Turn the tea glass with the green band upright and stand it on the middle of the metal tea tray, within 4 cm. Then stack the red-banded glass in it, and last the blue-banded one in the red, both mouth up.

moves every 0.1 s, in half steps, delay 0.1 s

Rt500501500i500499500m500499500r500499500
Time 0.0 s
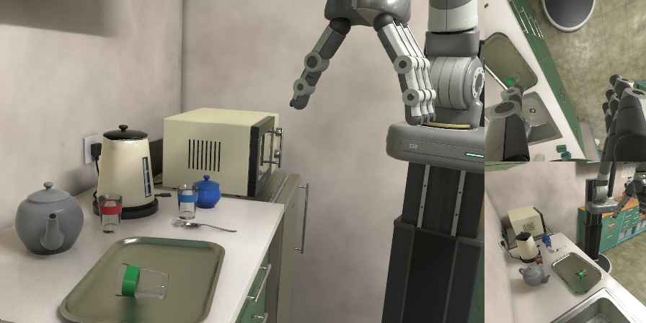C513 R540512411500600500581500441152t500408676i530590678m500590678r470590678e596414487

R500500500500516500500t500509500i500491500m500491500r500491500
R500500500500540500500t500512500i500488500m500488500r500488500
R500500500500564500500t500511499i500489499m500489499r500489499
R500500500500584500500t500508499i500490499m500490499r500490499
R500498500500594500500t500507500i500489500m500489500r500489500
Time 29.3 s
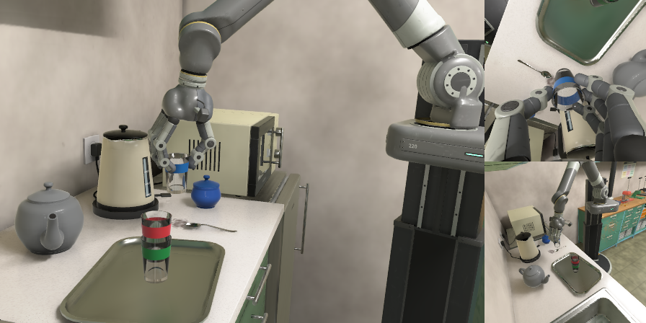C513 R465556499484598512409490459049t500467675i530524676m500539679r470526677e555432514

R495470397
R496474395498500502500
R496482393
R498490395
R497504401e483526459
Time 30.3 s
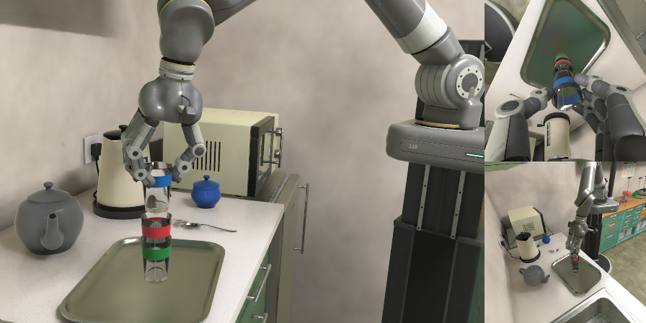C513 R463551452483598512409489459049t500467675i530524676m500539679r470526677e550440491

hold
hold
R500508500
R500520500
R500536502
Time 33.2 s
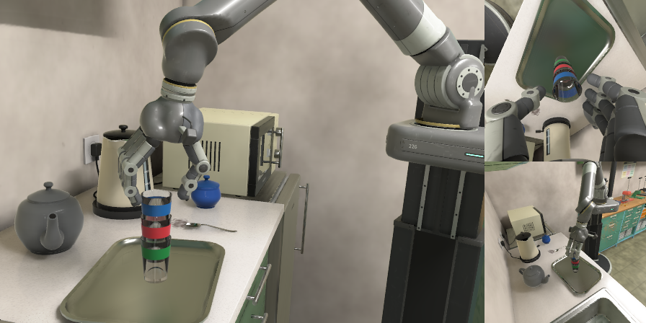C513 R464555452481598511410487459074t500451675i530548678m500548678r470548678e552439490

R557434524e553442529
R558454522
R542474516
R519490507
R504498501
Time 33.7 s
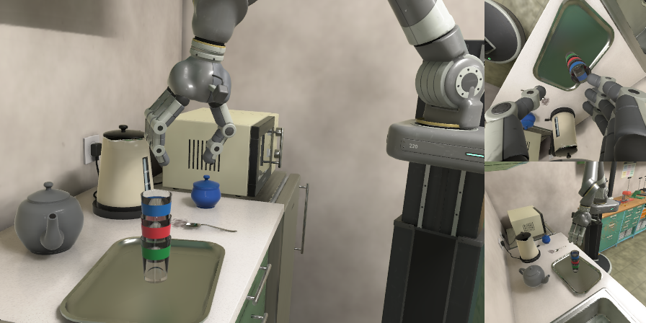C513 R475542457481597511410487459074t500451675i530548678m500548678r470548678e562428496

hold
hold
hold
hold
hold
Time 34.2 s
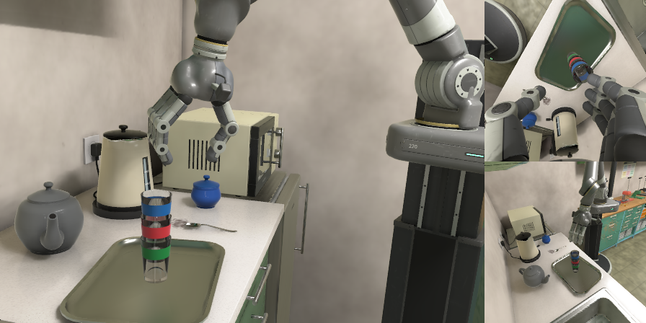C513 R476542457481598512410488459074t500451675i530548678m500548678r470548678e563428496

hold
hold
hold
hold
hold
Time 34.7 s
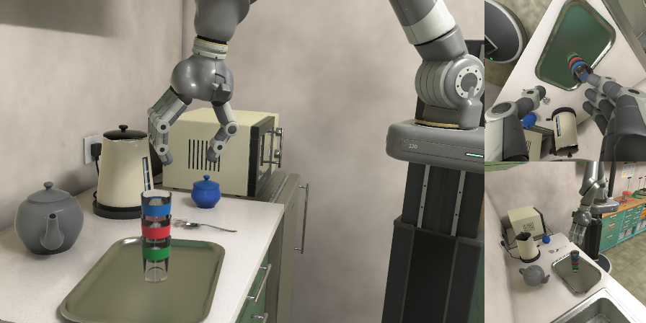C513 R476542457481598512410488459074t500451675i530548678m500548678r470548678e563428496

done
